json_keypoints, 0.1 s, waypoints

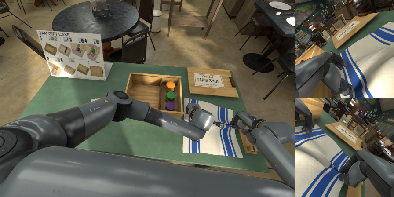R 406 -430 40, -1 0 -100, 100 0 -1, 0, tips 17 33 124, 24 48 124, 6 48 124, -14 42 56. L 437 -209 16, 0 0 -100, -100 1 0, 59, tips 17 -9 123, 27 -84 125, 6 -85 124, -13 -40 66. Base. Head 8 58. Camera 117 10 667, 53 7 -85, 14 -99 0
{"right": {"points": [407.5, -430.6, 159.9, 395.9, -430.4, 40.1, 415.9, -430.3, 39.8], "thumb": [16.7, 33.3, 123.5], "index": [23.6, 48.2, 124.2], "middle": [5.6, 47.6, 124.0], "ring": [-13.5, 42.4, 56.3]}, "left": {"points": [437.0, -209.7, 136.5, 397.1, -208.9, 16.6, 476.5, -209.7, 16.4], "thumb": [16.6, -8.7, 123.2], "index": [27.0, -84.2, 124.7], "middle": [5.6, -84.8, 124.3], "ring": [-13.1, -40.3, 66.3]}, "base": [0.0, 0.0, 0.000], "head": [0.139, 1.012]}

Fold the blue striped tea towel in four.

{"right": {"points": [406.7, -431.4, 159.3, 396.9, -430.8, 39.2, 416.9, -430.7, 39.3], "thumb": [21.6, 68.6, 107.4], "index": [22.5, 30.0, 116.1], "middle": [5.6, 33.2, 115.4], "ring": [-13.4, 42.5, 56.2]}, "left": {"points": [442.9, -209.0, 134.0, 402.2, -208.1, 14.3, 481.8, -208.8, 13.7], "thumb": [16.7, -8.8, 123.2], "index": [27.0, -85.2, 125.3], "middle": [5.6, -87.1, 125.0], "ring": [-13.3, -40.2, 66.4]}, "head": [0.124, 1.014]}
